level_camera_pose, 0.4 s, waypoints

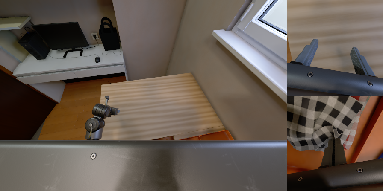R 541 784 -11, 0 100 0, -79 0 -61, 2. L -234 698 301, 3 91 42, 98 5 -17, 70. Base. Head 0 58. Camera 844, 0 85 53, 100 0 0
R635696247500600500421500439002 L442675325503591542598505483070 B500500500 E500500

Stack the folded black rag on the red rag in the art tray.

R635696248500600500421500439004
